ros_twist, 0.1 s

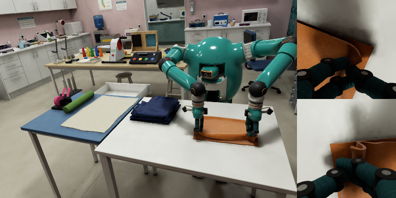R 584 -17 850, -1 2 -100, -100 1 1, 0, tips 0 0 143, 12 -5 141, -12 9 146. L 560 237 851, 1 -1 -100, 95 30 0, 0, tips 0 7 144, 12 -4 146, -12 8 142. Base. Camera 1515 128 1476, -83 -37 -41, -36 93 -10

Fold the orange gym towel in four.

right_twist: {linear: {x: 0.015, y: 0.000, z: -0.020}, angular: {x: 0.00, y: 0.00, z: 0.00}}
right_gripper: {position: 0.000}
right_thumb: {thumb_x: 0.000, thumb_y: 0.000, thumb_z: 0.000}
right_index: {index_x: 0.000, index_y: 0.000, index_z: 0.000}
right_middle: {middle_x: 0.000, middle_y: 0.000, middle_z: 0.000}
left_twist: {linear: {x: 0.014, y: 0.001, z: -0.010}, angular: {x: 0.00, y: 0.00, z: 0.00}}
left_gripper: {position: 0.000}
left_thumb: {thumb_x: 0.000, thumb_y: 0.000, thumb_z: 0.000}
left_index: {index_x: 0.000, index_y: 0.000, index_z: 0.000}
left_middle: {middle_x: 0.000, middle_y: 0.000, middle_z: 0.000}
cmd_vel: {linear: {x: 0.000, y: 0.000}, angular: {z: 0.00}}
